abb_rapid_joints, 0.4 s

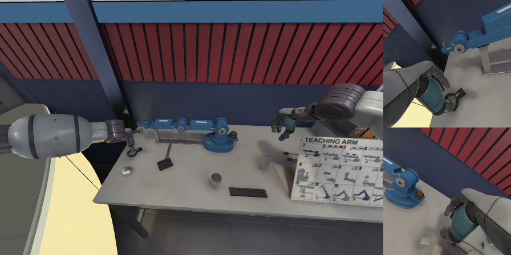R joints 125 77 -107 120 63 -60 51, 657 -382 1085, 0 0 -100, 100 -1 0, 37, tips 21 29 153, 30 86 154, 5 87 154. L joints 112 65 -116 112 40 -64 96, 695 390 911, 2 0 -100, -87 -49 -2, 37, tips 22 -29 153, 30 -87 155, 6 -86 155. Torso joints 503. Base. Head 3 39. Camera 186 5 1483, 78 4 -63, 5 -100 0
T_ROB_R: MoveAbsJ [124.6,77.0,-107.2,119.6,63.3,-60.2,51.4], vmax, fine, tool0;
T_ROB_R: g_MoveTo 36.6;
T_ROB_R: Set_thumb [21.1,29.4,153.3];
T_ROB_R: Set_index [30.0,86.0,154.4];
T_ROB_R: Set_middle [5.3,86.7,154.2];
T_ROB_L: MoveAbsJ [112.5,64.9,-116.5,111.8,40.0,-64.4,95.7], vmax, fine, tool0;
T_ROB_L: g_MoveTo 36.8;
T_ROB_L: Set_thumb [21.7,-29.1,153.4];
T_ROB_L: Set_index [29.9,-86.6,154.7];
T_ROB_L: Set_middle [6.1,-86.1,154.7];
Set_torso [502.8];
Set_base [0.0,0.0,0.0];
Set_head [3.0,39.0];

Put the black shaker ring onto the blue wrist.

T_ROB_R: MoveAbsJ [124.6,77.0,-107.3,119.6,63.2,-60.0,51.4], vmax, fine, tool0;
T_ROB_R: g_MoveTo 37.0;
T_ROB_R: Set_thumb [21.3,29.4,153.4];
T_ROB_R: Set_index [29.8,86.3,154.4];
T_ROB_R: Set_middle [5.2,87.2,154.0];
T_ROB_L: MoveAbsJ [110.6,60.1,-114.7,109.0,42.7,-71.9,104.1], vmax, fine, tool0;
T_ROB_L: g_MoveTo 35.7;
T_ROB_L: Set_thumb [21.7,-29.5,153.5];
T_ROB_L: Set_index [29.9,-86.2,154.7];
T_ROB_L: Set_middle [6.1,-85.7,154.7];
Set_base [0.1,-0.2,0.0];
